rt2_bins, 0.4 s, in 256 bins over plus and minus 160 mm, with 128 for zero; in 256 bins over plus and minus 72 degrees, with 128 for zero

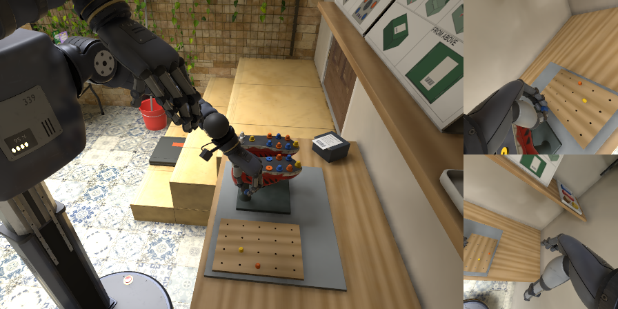R 438 55 613, 0 0 -100, 100 0 0, 96, tips 15 -12 123, 21 106 124, 4 106 125, -13 107 122, -28 104 102. L 468 335 203, 0 1 -100, -100 -5 0, 8, tips 15 -35 124, 24 -58 125, 7 -57 125, -10 -42 58, -22 -41 52. Base. Camera 718 -269 843, -35 71 -61, 89 45 0

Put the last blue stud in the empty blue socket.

0 128 128 128 128 128 128 0 128 128 128 128 128 128 128 128 128 128 128 128 128 128 128 130 192 155 128 128 108 255 128 128 128 128 128 128 128 128 128 128 128 128 128 128 128 128 128 128
